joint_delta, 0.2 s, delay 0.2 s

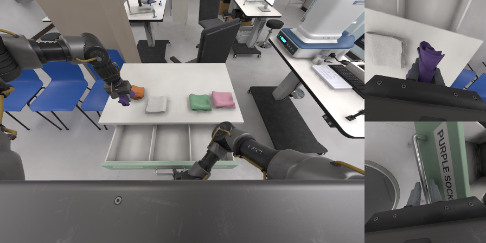R joints 49 -8 -138 108 -22 -96 71, 236 43 699, 61 30 -73, 76 0 65, 22. L joints 101 35 -117 89 -67 5 -36, 586 311 926, 9 0 -100, -1 100 0, 24. Torso joints 753. Base. Camera 120 0 1434, 53 0 -85, 0 -100 0

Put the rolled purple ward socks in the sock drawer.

R492522528560456465493504 L501499500500499500501496 B500500500
